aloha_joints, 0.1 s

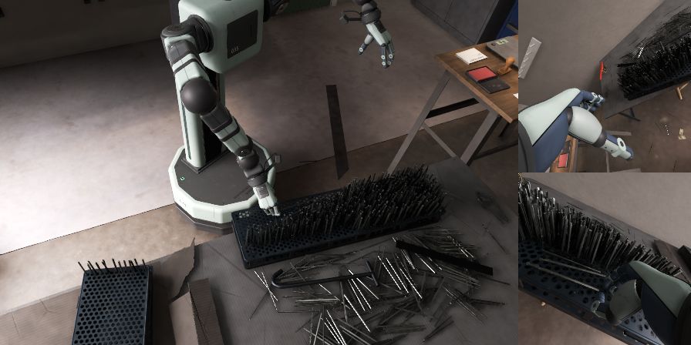R joints 102 32 24 104 12 42 12, 534 -242 65, 25 34 -90, 80 -60 -1, 4, tips 15 27 90, 15 52 92, 5 36 62, -8 34 56. L joints 152 41 48 113 60 -8 -23, 504 221 409, 0 0 -100, -100 0 0, 81, tips 13 10 103, 18 -89 104, 3 -89 105, -11 -90 102. Torso joints 623. Base. Camera 987 -880 1161, -42 49 -76, 73 68 4
[2.653, 0.714, 0.831, 1.977, 1.042, -0.133, -0.395, 1.00, 0.013, 0.010, 0.103, 0.018, -0.089, 0.104, 0.003, -0.089, 0.105, -0.011, -0.090, 0.102, 1.783, 0.565, 0.410, 1.808, 0.210, 0.736, 0.218, 0.05, 0.015, 0.027, 0.090, 0.015, 0.052, 0.092, 0.005, 0.036, 0.062, -0.008, 0.034, 0.056, 0.623, 0.000, 0.000, 0.000]

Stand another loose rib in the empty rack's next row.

[2.653, 0.714, 0.831, 1.976, 1.042, -0.133, -0.395, 1.00, 0.013, 0.010, 0.103, 0.018, -0.089, 0.104, 0.003, -0.089, 0.105, -0.011, -0.090, 0.102, 1.786, 0.557, 0.390, 1.791, 0.157, 0.705, 0.164, 0.06, 0.015, 0.027, 0.090, 0.015, 0.052, 0.092, 0.005, 0.036, 0.062, -0.008, 0.034, 0.055, 0.623, 0.000, 0.000, 0.000]
